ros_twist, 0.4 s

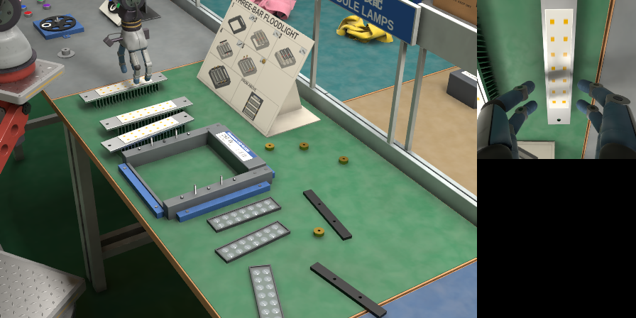R 528 -242 75, 0 0 -100, 55 84 0, 66, tips 18 -41 147, 18 41 147, -18 41 147, -18 -41 147. Base. Camera -1200 -1354 1128, 76 34 -56, 41 -91 0

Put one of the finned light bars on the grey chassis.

twist: {linear: {x: -0.060, y: 0.053, z: -0.002}, angular: {x: 0.02, y: 0.01, z: -0.02}}
gripper: {position: 0.067}
thumb: {thumb_x: 0.000, thumb_y: 0.000, thumb_z: 0.000}
index: {index_x: 0.000, index_y: 0.000, index_z: 0.000}
middle: {middle_x: 0.000, middle_y: 0.000, middle_z: 0.000}
ring: {ring_x: 0.000, ring_y: 0.000, ring_z: 0.000}
cmd_vel: {linear: {x: 0.000, y: 0.000}, angular: {z: 0.000}}
